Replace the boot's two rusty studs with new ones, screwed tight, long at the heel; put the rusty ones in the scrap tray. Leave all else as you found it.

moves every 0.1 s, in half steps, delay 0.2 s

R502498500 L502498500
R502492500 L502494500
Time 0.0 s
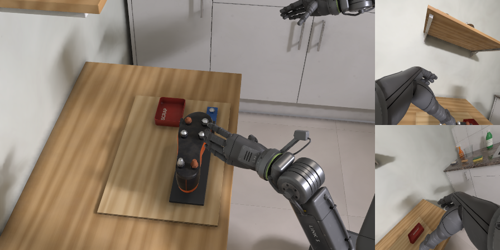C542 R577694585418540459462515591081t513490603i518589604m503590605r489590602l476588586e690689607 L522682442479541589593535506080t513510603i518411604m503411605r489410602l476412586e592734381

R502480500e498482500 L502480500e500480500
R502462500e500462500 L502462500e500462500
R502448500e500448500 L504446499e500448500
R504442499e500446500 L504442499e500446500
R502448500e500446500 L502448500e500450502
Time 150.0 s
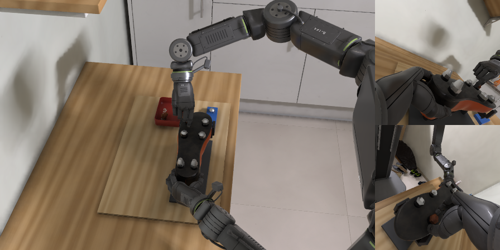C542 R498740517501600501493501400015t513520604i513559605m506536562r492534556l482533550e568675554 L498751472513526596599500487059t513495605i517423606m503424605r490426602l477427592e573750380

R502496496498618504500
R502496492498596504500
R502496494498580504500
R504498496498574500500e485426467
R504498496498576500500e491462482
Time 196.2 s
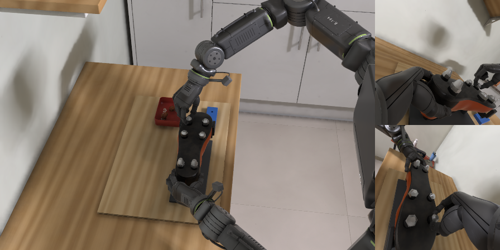C542 R498740517502600502418502443004t511527604i518551606m505536557r492534552l483533547e577667560 L498751472513526596599500487059t513495605i517423606m503424606r489425602l477427592e573749380

R502498496500610502500t507517494i498481491m500500498r500500498l500501498
R500498498500622504500t508516495i498481492m500500498r500500498
R500498500500632504500t509515495i500482493
R500498500502638502500t505517494m500501498r500501498l500501499e424500443
R500498498502640502500e411478420
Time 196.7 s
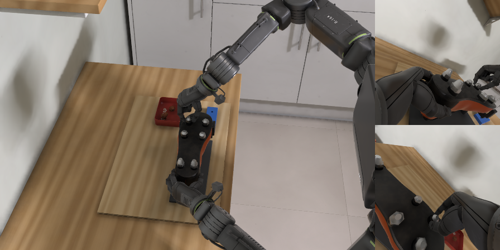C542 R498740517502600499403502524005t515526604i513551605m505537554r492533549l482534544e574668558 L498751472513526596599500487059t513495605i518423606m503424606r489425602l477427592e573749380

R502500496502640500500t501516495i502484494m500501499l500501499e404452394
R502498496502638500500t501515495r500501499e409438376
R502496498504622498500i501484494e423440375
R502496498504598498500t502512496i501487495e442454392
R502496498502564498500t501505499i500494499e465470425
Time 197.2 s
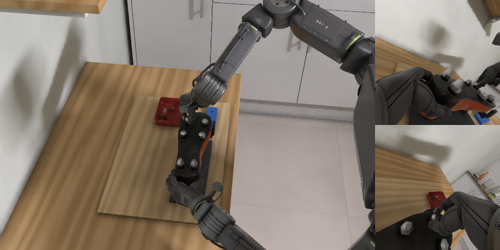C542 R498740517500600499468501595006t515526604i514551605m505538553r492535547l482535543e556659538 L498751472513526596599500487059t513495605i517423606m503424606r489425602l477427592e573749380

R502496498500530500500t501500500i501500500r500499500
R504498498500490500500t500499500i501501500e499484486
R504498500500456500500t501499500i501502500e512482508
R502498500500420498500t500498500i500502500
R504498500500390498500t500496500i500505500m500500501r500500501e549502578
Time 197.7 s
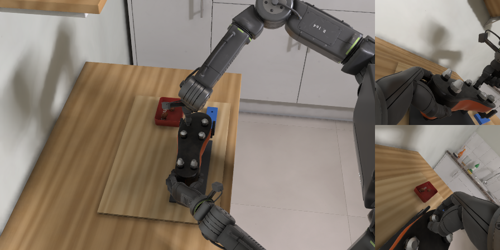C542 R497740517500600500485500599009t515524604i515554606m505538552r492534547l482535543e553653529 L498751472513526596599500487059t513495605i517423606m503424606r489425602l477427592e573749380

R504500498500370500500t499496500i499505500m500499504r500499502l500499501e569536615
R504500496498364500500t499497500m500498506r500500504l500498505e587572636
R502498498498362502500t498499500m500499506l500499503e597590630
R502496502498362502500i499500499m500500505r499501505e596594608
R502498504500366502500m500501504l500500501
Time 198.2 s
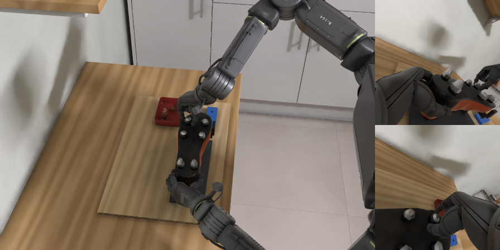C542 R498740516502600500413502548015t514520604i514559606m505536558r492534551l482533546e567661551 L498751472513526596599500487059t513495605i517423606m503424606r489425602l477427592e573749380

R504498504500374502500i499500500
R502498502498382502500r500500502
R498496500498388504500m500500501l501500501e514530513
R496496500496392504500l501500501e502560508
R498496502496386502500l500500501
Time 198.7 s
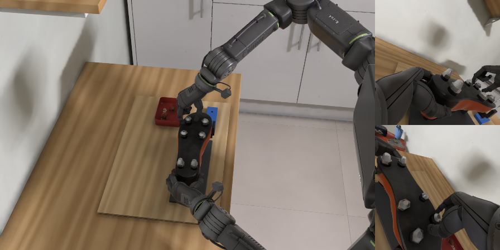C542 R498740517502600502409503458016t513520604i513559606m505537562r491534555l482533547e579669561 L498751472513526596599500487059t513495605i517423606m503424606r489425602l477427592e573749380

R502498500496374500500l500500501
R502496496496364502500l500500501
R502496494496360502500l500500501e414536437
R502496494496378502500l500500501
R502498494498402500500e423492431
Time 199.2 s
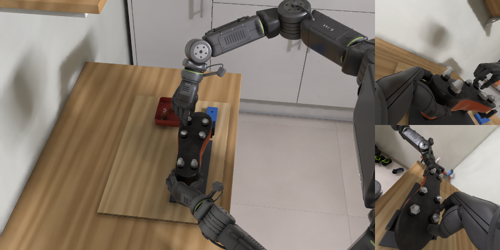C542 R498740518500600501479501402015t513520604i513559606m505537562r491534555l482533549e570682556 L498751472513526596599500487059t513495605i517423606m503424606r489425602l477427592e573749380

R502498496500436500500e442474446
R502496500502466500500
hold
hold
hold
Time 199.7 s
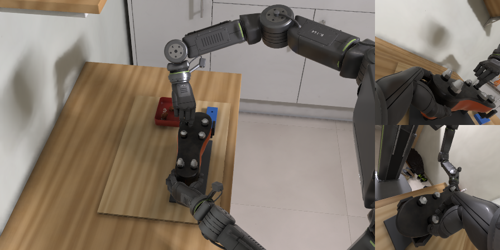C542 R498740517500600500526500403015t513520604i513559606m505537562r491534555l482533550e560679547 L498751472513526596599500487059t513495605i517423606m503424606r489425602l477427592e573749380

hold
R500498498500504500500
R500498498500508500500
R502498498500512500500
R502498498500514502500
R502498498500516502500
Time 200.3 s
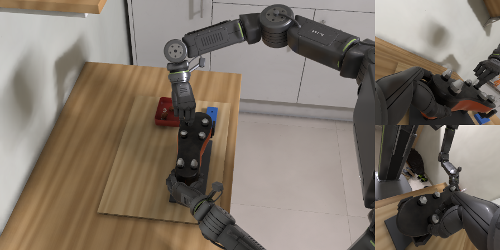C542 R497740517500600500524500403015t513520604i513559606m505537562r491534555l482533550e561679547 L498751472513526596599500487059t513495605i517423606m503424606r489425602l477427592e573749380

R502498498500516500500
R502498498500514500500
R502498498500512500500t500503500i500496500
R502498500500508500500t500505500i500494500
R502498498i500494500
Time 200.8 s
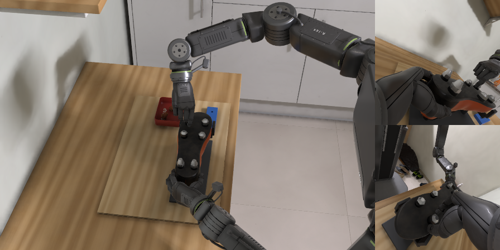C542 R497740517500600500513500401015t513520604i513559606m505537562r491534555l482533550e563679550 L498751472513526596599500487059t513495605i517423606m503424606r489425602l477427592e573749380

R502498498500502500500t500504500i500495500
R502498498500506500500t500502500i500496499
R502498498500524500500t500508498i501490497m500500499r500500499l501500499e514490511
R502498500502548500500t501515495i503484494m500500497r500500497l501500498
R502498500502582500500t502518493i503482492
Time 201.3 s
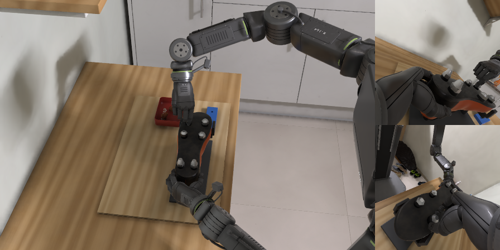C542 R497740517500600500508500400008t513525605i513553606m505537562r491534555l482533550e564678551 L498751472513526596599500487059t513495605i517423606m503424606r489425602l477427592e573749380

R502498500502608500500i503482493m500500497l501500498e560466546
R502498500500624502500t503518494i504481493m500500497r500500498l500500498
R502498498500626502500r500500498e541422518
R502498496498612504500m500500497r500500498l500500498
R504498496498596502500e495404472
